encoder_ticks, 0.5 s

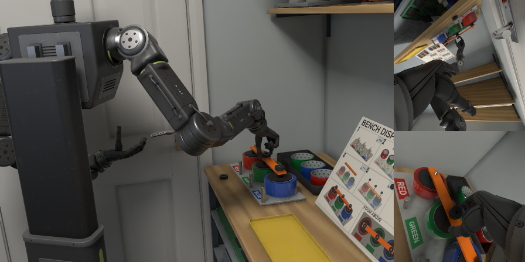R joints -24 34 28 105 29 -59 20, 364 -518 106, 0 0 -100, 87 -50 0, 28, tips 12 12 104, 13 69 105, 6 36 62, -8 34 55, -18 33 50. L joints -21 10 -36 91 137 -60 57, 252 -72 204, 28 -39 88, -1 91 41, 81, tips 13 10 103, 18 -89 104, 3 -90 105, -11 -90 102, -24 -88 86. Torso joints 921. Base. Camera -1088 -735 607, 92 29 -27, 28 -96 -7
1771,2440,2362,3238,2376,1381,2272,28,12,12,104,13,69,105,6,36,62,-8,34,55,-18,33,50,1814,2164,1643,3086,3612,1366,2692,81,13,10,103,18,-89,104,3,-90,105,-11,-90,102,-24,-88,86,921,0,0,2048

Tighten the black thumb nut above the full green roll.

1734,2430,2387,3261,2387,1387,2265,26,12,12,104,13,64,105,6,36,62,-8,34,56,-18,33,50,1813,2165,1644,3087,3613,1365,2692,81,13,10,103,18,-89,104,3,-90,105,-11,-90,102,-24,-88,86,920,0,0,2048
